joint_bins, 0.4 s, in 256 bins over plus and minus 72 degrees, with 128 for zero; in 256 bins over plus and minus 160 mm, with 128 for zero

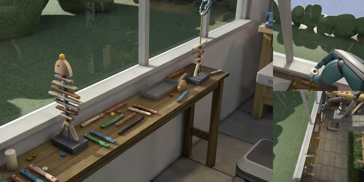R joints -42 10 -15 76 -1 47 51, 519 277 437, 10 52 -85, 98 -20 0, 9, tips 13 23 104, 13 51 106, 5 37 53. Torso joints 519. Base. Camera -591 2238 957, 58 -70 -42, -77 -64 0

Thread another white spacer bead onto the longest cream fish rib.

127 126 128 145 126 113 130 0 128 128 128 128 128 128 128 128 128 128 128 128 128
